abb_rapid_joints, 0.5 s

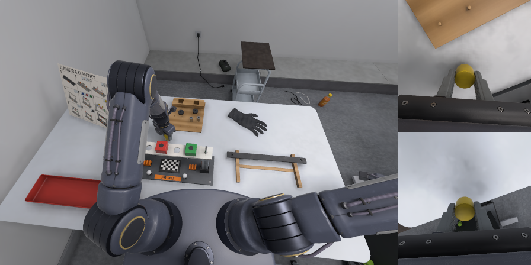R joints 75 30 -1 90 -6 39 -140, 169 -650 94, 0 -1 -100, 93 -38 1, 32. L joints -22 61 -31 96 15 29 -45, 488 174 35, 0 0 -100, -61 -79 0, 32. Torso joints 539. Base. Head 0 58. Camera 41 -2 788, 53 0 -85, 0 -100 0
T_ROB_R: MoveAbsJ [75.3,30.2,-1.0,90.4,-6.5,39.5,-139.5], vmax, fine, tool0;
T_ROB_R: g_MoveTo 32.1;
T_ROB_L: MoveAbsJ [-21.7,61.1,-31.3,96.1,14.8,29.5,-45.5], vmax, fine, tool0;
T_ROB_L: g_MoveTo 32.1;
Set_torso [538.5];
Set_base [0.0,0.0,0.0];
Set_head [0.1,57.9];

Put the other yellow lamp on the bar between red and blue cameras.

T_ROB_R: MoveAbsJ [68.0,19.6,-2.5,105.0,-9.7,36.3,-131.1], vmax, fine, tool0;
T_ROB_R: g_MoveTo 20.1;
T_ROB_L: MoveAbsJ [-25.1,50.5,-35.6,99.5,11.3,36.7,-46.0], vmax, fine, tool0;
T_ROB_L: g_MoveTo 20.1;
Set_base [-0.1,0.0,0.0];
Set_head [0.1,57.8];
